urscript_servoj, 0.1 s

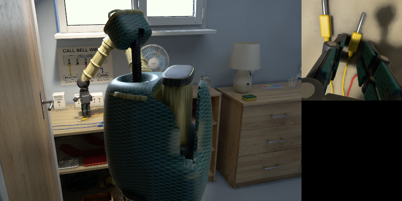R joints 152 37 -12 112 -44 -38 -34, 608 -533 27, 0 0 -100, 66 -75 0, 31. Torso joints 489. Base. Camera -283 1026 707, 24 -92 -32, -97 -25 -1
servoj([2.6560, 0.6514, -0.2125, 1.9532, -0.7722, -0.6594, -0.5975])
rq_move(185)
set_torso([0.489])
set_base([0.000, 0.000, 0.0000])

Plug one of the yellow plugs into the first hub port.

servoj([2.6477, 0.6562, -0.2113, 1.9538, -0.7736, -0.6480, -0.5986])
rq_move(199)
set_base([0.000, 0.000, -0.0001])
